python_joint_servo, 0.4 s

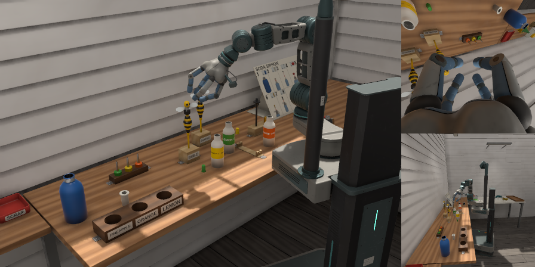R joints 6 -99 -5 105 26 41 5, 319 430 345, 30 57 -76, 33 69 64, 37, tips 0 -28 157, 28 0 158, 0 28 157, -28 0 157. Torso joints 584. Base. Camera -1090 977 859, 85 -34 -41, -38 -92 -3
arm.servo_j([0.100, -1.727, -0.080, 1.831, 0.450, 0.711, 0.095])
arm.gripper.move(0.037)
arm.move_thumb(0.000, -0.028, 0.157)
arm.move_index(0.028, 0.000, 0.158)
arm.move_middle(0.000, 0.028, 0.157)
arm.move_ring(-0.028, 0.000, 0.157)
torso.move(0.584)
base.move(0.000, 0.000, 0.000)

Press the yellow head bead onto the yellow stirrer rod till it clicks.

arm.servo_j([0.082, -1.952, -0.158, 1.989, 0.655, 0.504, 0.188])
arm.move_middle(0.000, 0.029, 0.157)
